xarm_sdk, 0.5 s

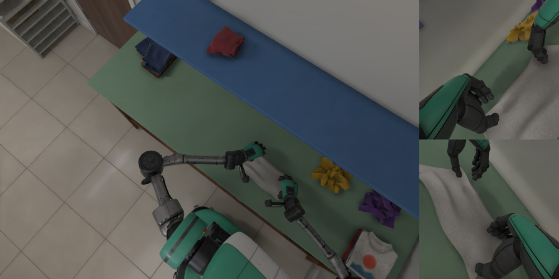R 498 -22 17, 3 2 -100, 89 45 4, 65, tips 15 7 124, 21 87 125, 4 87 125, -13 87 122, -28 89 109. L 555 161 38, 24 -12 -96, -86 43 -27, 27, tips 15 -26 124, 21 -68 125, 4 -69 125, -12 -69 122, -28 -70 109. Base. Camera 218 193 1219, 21 17 -96, 60 -80 0
right.set_servo_cartesian([497.7, -22.4, 16.7, 177.9, 0.0, 116.9])
right.set_gripper_position(574)
right.move_thumb(15.0, 7.0, 124.4)
right.move_index(20.9, 86.9, 125.3)
right.move_middle(4.0, 86.7, 125.3)
right.move_ring(-12.5, 87.2, 121.9)
right.move_little(-27.8, 89.4, 109.2)
left.set_servo_cartesian([555.1, 160.6, 38.3, -164.3, -0.2, -116.5])
left.set_gripper_position(243)
left.move_thumb(15.2, -25.9, 124.4)
left.move_index(21.1, -68.0, 125.2)
left.move_middle(4.2, -68.6, 125.0)
left.move_ring(-12.4, -69.0, 121.8)
left.move_little(-27.9, -70.5, 109.1)
base.move(0.0, 0.0, 0.0)

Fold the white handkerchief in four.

right.set_servo_cartesian([498.5, -23.4, 14.2, 177.6, 0.2, 116.9])
right.set_gripper_position(563)
right.move_thumb(12.9, 7.8, 124.6)
right.move_index(20.9, 87.2, 125.5)
right.move_middle(4.0, 86.5, 125.2)
right.move_ring(-12.5, 87.4, 121.9)
right.move_little(-27.7, 89.4, 109.2)
left.set_servo_cartesian([507.3, 136.0, 34.3, -164.2, -0.3, -116.5])
left.set_gripper_position(246)
left.move_thumb(15.4, -25.8, 124.4)
left.move_index(21.3, -68.0, 125.2)
left.move_middle(4.3, -67.8, 124.9)
left.move_little(-27.9, -70.6, 109.1)
